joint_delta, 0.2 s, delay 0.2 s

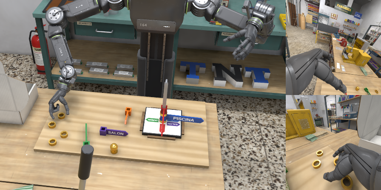R joints 52 70 -90 96 -4 -38 160, 558 -395 77, 59 38 -71, 55 -84 0, 37, tips 13 5 104, 13 73 105, 5 36 62, -9 34 55, -18 33 50. L joints 55 65 -16 103 89 -69 63, 545 300 496, 24 -80 -55, -96 -28 0, 81, tips 13 10 103, 18 -89 104, 3 -89 105, -11 -90 102, -24 -88 86. Torso joints 845. Base. Camera 1658 74 1154, -77 -6 -64, -11 99 3

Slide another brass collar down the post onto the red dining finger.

R399479609416471517535500t500500500i500500500m500500499r500500500l500500500 B500500500
